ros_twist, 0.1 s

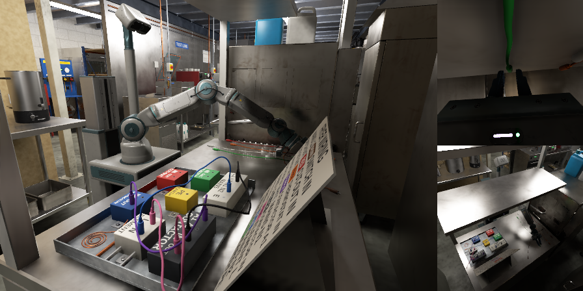R 871 177 23, 82 -4 -57, 5 100 0, 22. Base. Camera 865 -839 356, -39 88 -28, 91 41 1

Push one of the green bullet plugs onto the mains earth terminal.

twist: {linear: {x: 0.008, y: 0.001, z: -0.023}, angular: {x: 0.00, y: 0.00, z: 0.00}}
gripper: {position: 0.022}
cmd_vel: {linear: {x: 0.000, y: 0.000}, angular: {z: 0.00}}
